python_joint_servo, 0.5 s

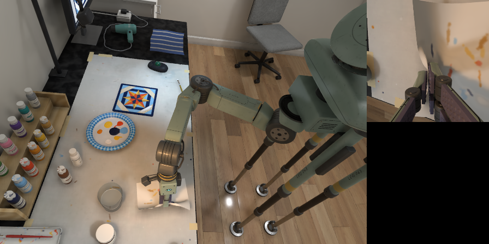R joints 31 90 -83 107 -82 81 67, 665 249 53, -4 29 -96, 13 -95 -29, 2. Torso joints 577. Camera 727 544 907, -12 -62 -78, -99 2 14
arm.servo_j([0.550, 1.562, -1.455, 1.864, -1.430, 1.414, 1.171])
arm.gripper.move(0.002)
torso.move(0.577)

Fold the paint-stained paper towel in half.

arm.servo_j([0.899, 1.272, -1.381, 1.911, -1.295, 1.295, 0.812])
arm.gripper.move(0.001)
